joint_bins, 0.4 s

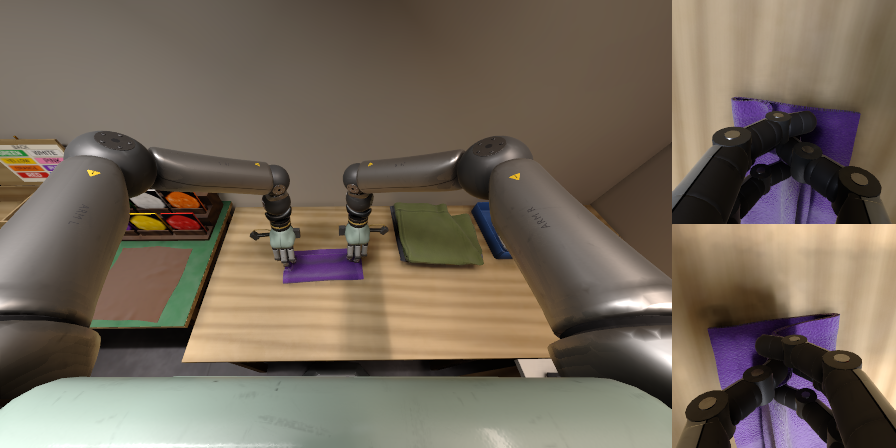R joints 89 7 -123 71 -64 20 -28, 519 -66 814, -23 0 -97, -97 -6 23, 1, tips 0 -6 144, 23 -10 140, 0 12 148, -23 -3 143. L joints 91 21 -125 83 -62 17 -26, 504 166 815, -23 1 -97, 97 5 -23, 0, tips 0 3 142, 23 13 140, 0 -13 148, -23 2 144. Torso joints 772. Base. Head 0 52. Camera 132 1 1492, 61 0 -79, 0 -100 0

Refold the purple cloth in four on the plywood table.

121 121 123 110 129 136 119 0 128 128 128 128 128 128 128 128 128 128 128 128 120 119 125 108 129 137 119 0 128 128 128 128 128 128 128 128 128 128 128 128 128 128 128 128 128 128
